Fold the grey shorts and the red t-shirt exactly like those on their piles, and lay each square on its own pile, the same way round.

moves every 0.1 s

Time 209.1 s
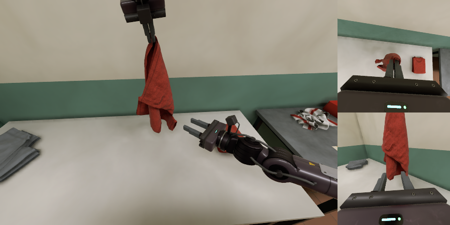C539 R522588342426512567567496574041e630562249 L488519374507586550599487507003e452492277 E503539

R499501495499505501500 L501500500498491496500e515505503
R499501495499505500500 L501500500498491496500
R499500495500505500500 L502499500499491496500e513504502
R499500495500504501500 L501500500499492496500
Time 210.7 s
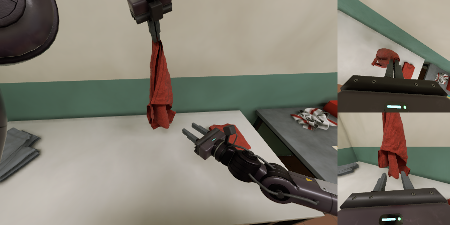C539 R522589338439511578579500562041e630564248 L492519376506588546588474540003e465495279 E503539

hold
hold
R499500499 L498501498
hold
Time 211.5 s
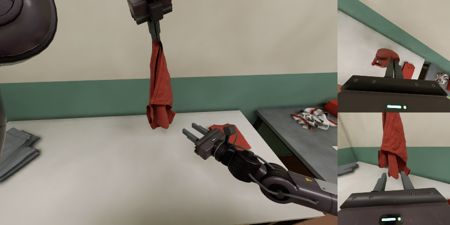C539 R522590338439511578579500562041e630564248 L492520376506588546588474540003e464495279 E503539

L498500498
hold
hold
hold
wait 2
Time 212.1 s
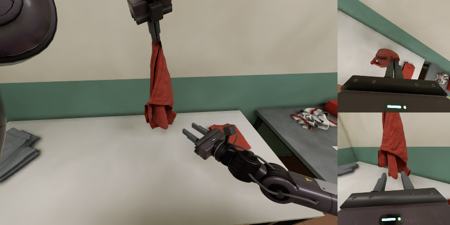C539 R522590338439511578579500562041e630564248 L492520376506588546588474540003e464495279 E503539

hold
hold
hold
hold
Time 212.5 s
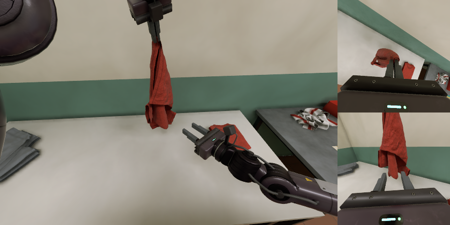C539 R522590338439511578579500562041e630564248 L492520376506588546588474540003e464495279 E503539

hold
hold
hold
hold
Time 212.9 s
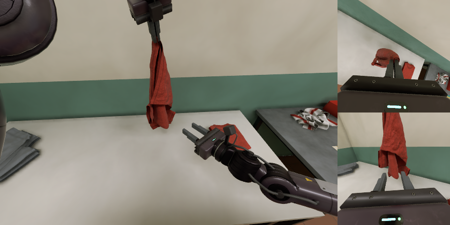C539 R522590338439511578579500562041e630564248 L492520376506588546588474540003e464495279 E503539

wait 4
R498499499500501500500
R497498500499502500500 L500500499500498498500
R497497501499503500500 L501500500500497497500
R496497502499505499500 L502501500501497496500
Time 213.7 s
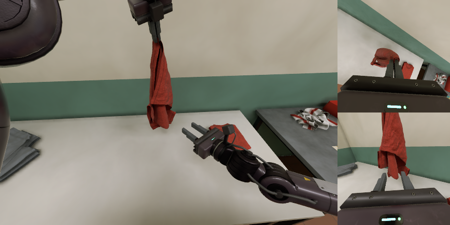C539 R521589338441512580580500559041e629565250 L492520377506588546586472542003e465496280 E503539

R495497502499506499500 L503501500501496495500
R494496502498507499500 L503500500501496494500
R494496502498507500503 L504500501501496494500
R494496503498507500500 L504500502501495494500
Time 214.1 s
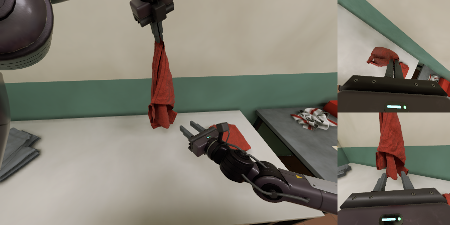C539 R519588340449515585586501551041e627567255 L495520378511587548581465546003e463497281 E503539

R495496503498508499500 L505501502501495493500
R494495503498509499500 L506501502501495493500
R493495503498509499500 L506500502501494492500
R493495504498509499500 L507500502501494492500
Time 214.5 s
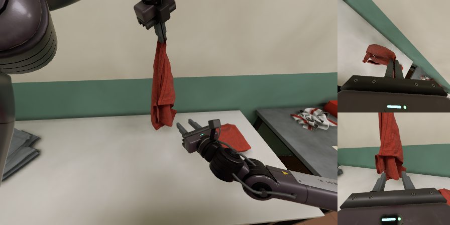C539 R517586342461518590592502540044e623570263 L498520380516585550573456552003e461498283 E503539

R493495504498509500500e485504523 L505500502501495493500
R493495504497510500500 L503501501501497495500
R494495504497509499500 L500500499500498498500
R495496501499506499500
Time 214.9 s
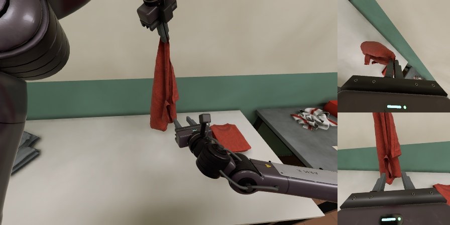C539 R515584344474523594596502526044e616572272 L500520381519584551567451556003e462501285 E503539

hold
hold
hold
hold
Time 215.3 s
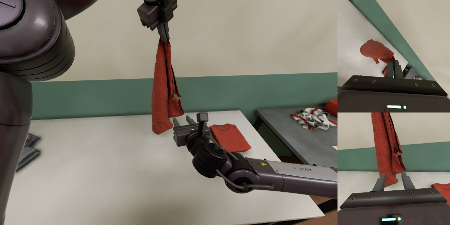C539 R515583344476523594597502524044e615571274 L500520381519584551567451556003e463501285 E503539

hold
R499501499
hold
hold
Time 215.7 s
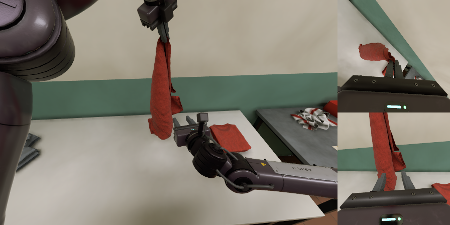C539 R515584344476523594597502524044e615571274 L500520381519584551567451556003e463501285 E503539

hold
hold
hold
hold
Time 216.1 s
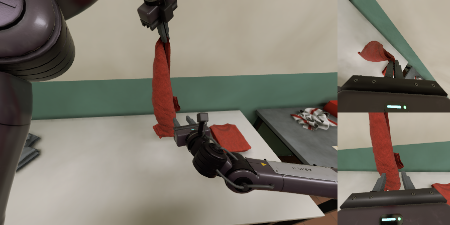C539 R515584344476523594597502524044e615571274 L500520381519584551567451556003e463501285 E503539

hold
hold
hold
hold
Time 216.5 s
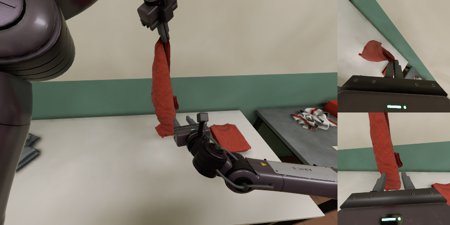C539 R515584344476523594597502524044e615571274 L500520381519584551567451556003e463501285 E503539

hold
hold
hold
hold
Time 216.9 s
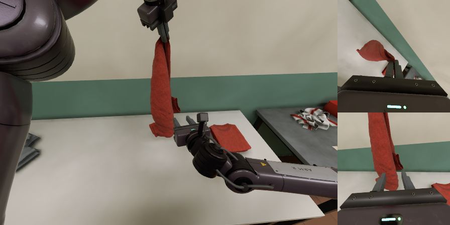C539 R515584344476523594597502524044e615571274 L500520381519584551567451556003e463501285 E503539

hold
hold
hold
hold
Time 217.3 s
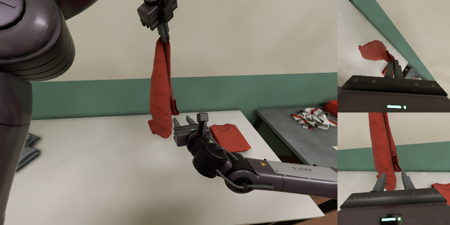C539 R515584344476523594597502524044e615571274 L500520381519584551567451556003e463501285 E503539

hold
hold
hold
hold
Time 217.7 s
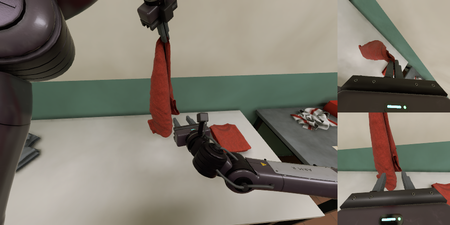C539 R515584344476523594597502524044e615571274 L500520381519584551567451556003e463501285 E503539

hold
hold
hold
hold
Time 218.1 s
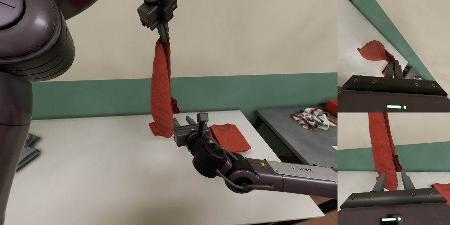C539 R515584344476523594597502524044e615571274 L500520381519584551567451556003e463501285 E503539

hold
hold
hold
hold
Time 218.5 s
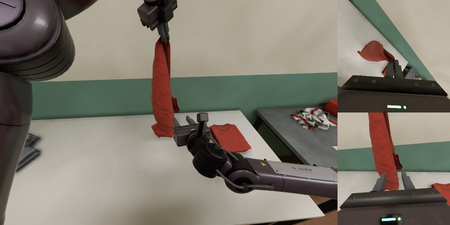C539 R515584344476523594597502524044e615571274 L500520381519584551567451556003e463501285 E503539

hold
hold
hold
hold
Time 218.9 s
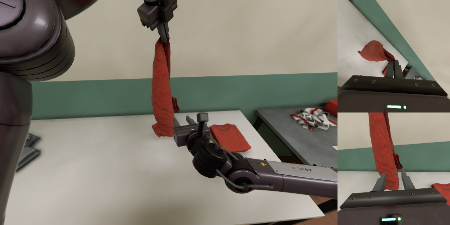C539 R515584344476523594597502524044e615571274 L500520381519584551567451556003e463501285 E503539

hold
hold
hold
hold
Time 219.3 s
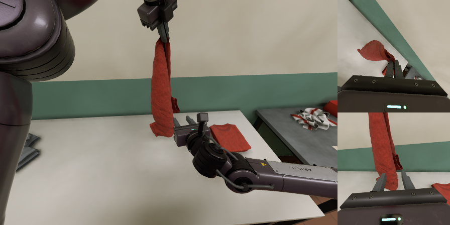C539 R515584344476523594597502524044e615571274 L500520381519584551567451556003e463501285 E503539

hold
hold
hold
hold
